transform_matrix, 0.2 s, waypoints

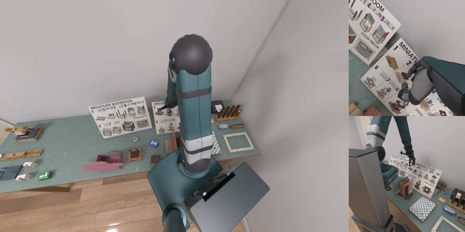R 448 -98 254, -15 5 -99, 94 -29 -16, 10, tips 18 29 106, 18 65 108, 6 44 74. Base. Head -32 56. Camera 0 135 948, 47 -30 -83, -53 -85 0
matrix: 0.290 0.945 -0.154 0.448 0.957 -0.285 0.051 -0.098 0.004 -0.162 -0.987 0.254; gripper: 0.010; thumb: 0.018 0.029 0.106; index: 0.018 0.065 0.108; middle: 0.006 0.044 0.074
base: 0.000 0.000 0.000
head: -0.564 0.974

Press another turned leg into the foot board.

matrix: 0.388 0.906 -0.167 0.455 0.922 -0.382 0.070 -0.152 -0.001 -0.181 -0.984 0.278; thumb: 0.018 0.030 0.106
base: 0.000 0.000 0.001
